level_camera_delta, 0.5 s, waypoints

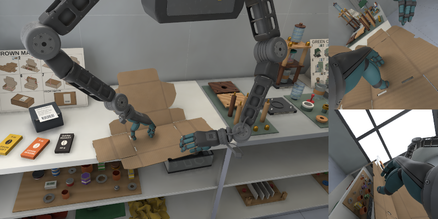R 129 720 805, -59 75 29, -80 -49 -35, 35, tips 15 22 124, 21 72 126, 4 72 125, -12 73 122. L -62 746 909, 1 100 1, -92 1 -40, 59, tips 10 -11 123, 20 -86 125, 4 -84 125, -12 -85 122. Base. Camera 762, 3 55 84, 100 -5 0

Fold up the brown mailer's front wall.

R502501498500500500499t500500500i500500500m500500500r500500500 L497512495500501501501t505501501i501503500m500501501r500500500 B500500500
